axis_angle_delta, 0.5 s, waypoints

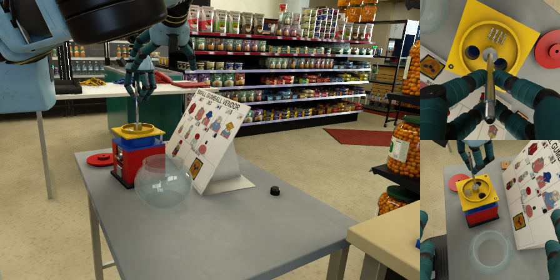R 365 -98 396, 16 73 -66, 98 -21 0, 112, tips 19 -70 129, 19 69 130, -19 69 130, -19 -70 129. L 380 143 268, 0 0 -100, -51 86 0, 1, tips 18 8 130, 19 -9 130, -19 -4 130, -19 5 130. Base. Camera 81 -807 432, 49 82 -30, 87 -50 3

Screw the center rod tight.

right position: 0.0 0.0 0.0; index: 0.0 0.0 0.0
left position: -1.5 1.0 0.1; rotation: 0.00 0.00 1.00 55.6; gripper: 1.5; thumb: 0.1 0.8 0.1; index: 0.0 -0.8 0.0; middle: 0.0 -1.1 0.0; ring: 0.0 0.9 0.1
base: 0.0 0.0 0.0
